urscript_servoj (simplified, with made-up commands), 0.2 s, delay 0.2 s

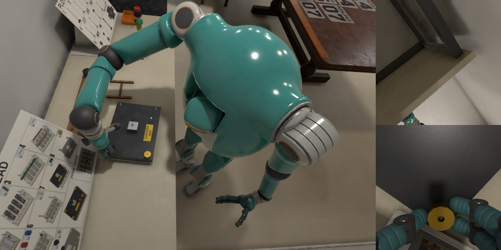R joints 59 39 -47 101 -119 102 146, 446 -132 823, 0 0 -100, -9 100 0, 22, tips 0 -19 145, 12 19 147, -12 20 147. L joints -11 4 36 25 -42 104 -107, 102 322 610, 97 -19 14, 7 81 58, 126, tips 0 75 145, 12 -74 147, -12 -74 147. Torso joints 469. Base. Camera 398 233 1544, -35 -36 -86, -84 53 12
right: servoj([1.0258, 0.6773, -0.8127, 1.7675, -2.0769, 1.7804, 2.5521])
right: rq_move(211)
right: set_thumb([0.000, -0.019, 0.145])
right: set_index([0.012, 0.019, 0.147])
right: set_middle([-0.012, 0.020, 0.147])
left: servoj([-0.1968, 0.0761, 0.6248, 0.4343, -0.7289, 1.8076, -1.8706])
left: rq_move(0)
left: set_thumb([0.000, 0.075, 0.145])
left: set_index([0.012, -0.074, 0.147])
left: set_middle([-0.012, -0.074, 0.147])
set_torso([0.469])
set_base([0.000, 0.000, 0.0000])

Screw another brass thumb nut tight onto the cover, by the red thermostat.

right: servoj([1.1091, 0.7392, -0.9348, 1.7617, -1.9886, 1.6870, 1.7495])
right: rq_move(199)
right: set_thumb([0.000, -0.023, 0.145])
right: set_index([0.012, 0.023, 0.147])
right: set_middle([-0.012, 0.023, 0.147])
